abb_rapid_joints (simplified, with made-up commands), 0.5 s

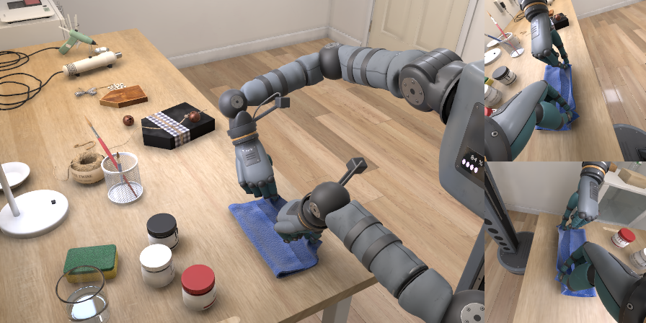R joints -14 77 4 92 112 -85 -65, 273 -360 801, -36 2 -93, 35 93 -12, 0, tips 15 39 124, 16 56 124, 6 45 63, -10 43 56, -22 42 51. L joints 60 -4 -82 86 68 -63 19, 278 -212 800, -35 2 -94, -29 95 12, 0, tips 15 -39 124, 16 -54 124, 7 -45 63, -10 -43 56, -22 -41 51. Torso joints 665. Camera 704 303 1457, -38 -72 -58, -88 47 0
T_ROB_R: MoveAbsJ [-14.4,77.0,3.8,92.1,111.6,-84.9,-65.0], v10, fine, tool0;
T_ROB_R: g_MoveTo 0.0;
T_ROB_R: Set_thumb [15.5,39.2,123.5];
T_ROB_R: Set_index [16.2,56.1,124.3];
T_ROB_R: Set_middle [6.2,44.9,62.5];
T_ROB_R: Set_ring [-10.0,43.1,55.9];
T_ROB_R: Set_little [-21.9,41.8,50.8];
T_ROB_L: MoveAbsJ [59.5,-4.4,-82.1,85.8,67.9,-63.2,18.7], v10, fine, tool0;
T_ROB_L: g_MoveTo 0.0;
T_ROB_L: Set_thumb [15.5,-38.7,123.5];
T_ROB_L: Set_index [16.4,-54.5,124.3];
T_ROB_L: Set_middle [6.7,-45.2,62.8];
T_ROB_L: Set_ring [-10.1,-43.1,55.7];
T_ROB_L: Set_little [-21.7,-41.4,50.6];
Set_torso [664.6];

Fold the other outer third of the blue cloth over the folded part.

T_ROB_R: MoveAbsJ [21.9,66.1,-22.0,75.8,102.6,-101.2,-60.4], v300, fine, tool0;
T_ROB_R: Set_thumb [15.6,46.7,121.1];
T_ROB_R: Set_index [17.2,48.2,121.3];
T_ROB_R: Set_middle [6.1,44.7,63.3];
T_ROB_R: Set_ring [-10.4,42.6,55.9];
T_ROB_R: Set_little [-21.4,41.6,51.0];
T_ROB_L: MoveAbsJ [62.5,-7.8,-80.9,68.1,86.1,-63.4,4.7], v150, fine, tool0;
T_ROB_L: g_MoveTo 0.1;
T_ROB_L: Set_thumb [16.5,-47.0,120.8];
T_ROB_L: Set_index [17.9,-47.2,121.7];
T_ROB_L: Set_middle [6.6,-44.7,63.2];
T_ROB_L: Set_ring [-10.2,-42.8,55.7];
T_ROB_L: Set_little [-21.0,-40.5,51.3];
